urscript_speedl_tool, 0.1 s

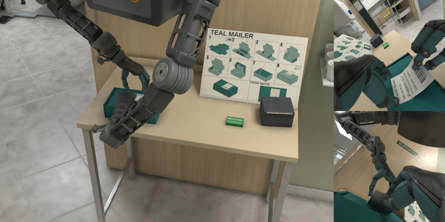R -162 903 1322, 19 42 88, 18 -90 39, 0, tips 15 35 125, 16 57 126, 6 43 74, -10 40 66. L -140 907 1407, 6 100 -2, -98 7 21, 53, tips 15 -13 124, 21 -80 125, 4 -81 126, -13 -81 121. Base. Camera 1807, -1 59 81, 100 1 0

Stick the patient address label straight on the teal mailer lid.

speedl(in_tool([0.000, 0.000, 0.000, 0.00, 0.00, 0.00]), a=5) # right
rq_move(255) # right
set_thumb([-0.001, 0.015, 0.002]) # right
set_index([0.000, -0.012, 0.002]) # right
set_middle([0.000, 0.000, 0.000]) # right
set_ring([0.000, 0.000, 0.000]) # right
speedl(in_tool([0.010, -0.005, -0.001, -0.09, 0.01, 0.00]), a=5) # left
rq_move(94) # left
set_thumb([0.002, 0.012, 0.000]) # left
set_index([0.000, -0.011, 0.000]) # left
set_middle([0.000, -0.011, 0.000]) # left
set_ring([0.000, -0.015, 0.000]) # left
set_base([0.000, 0.000, 0.00])
